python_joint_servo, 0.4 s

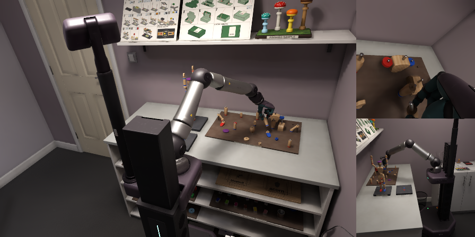R joints 10 54 -28 67 4 31 26, 661 -330 106, -5 -3 -100, 63 -78 -1, 6, tips 16 32 124, 15 62 125, 7 45 63, -10 43 56, -22 41 51. Torso joints 644. Base. Camera -644 -398 859, 77 39 -50, 39 -91 -10
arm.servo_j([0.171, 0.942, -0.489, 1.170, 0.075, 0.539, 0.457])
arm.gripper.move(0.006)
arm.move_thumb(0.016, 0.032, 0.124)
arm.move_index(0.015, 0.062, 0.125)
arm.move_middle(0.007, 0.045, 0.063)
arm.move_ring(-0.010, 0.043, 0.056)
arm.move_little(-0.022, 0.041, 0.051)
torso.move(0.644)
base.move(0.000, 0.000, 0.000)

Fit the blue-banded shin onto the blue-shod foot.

arm.servo_j([0.592, 0.805, -0.021, 1.333, 0.300, 0.313, 0.119])
arm.gripper.move(0.000)
arm.move_thumb(0.016, 0.049, 0.119)
arm.move_index(0.018, 0.047, 0.120)
arm.move_little(-0.021, 0.041, 0.051)
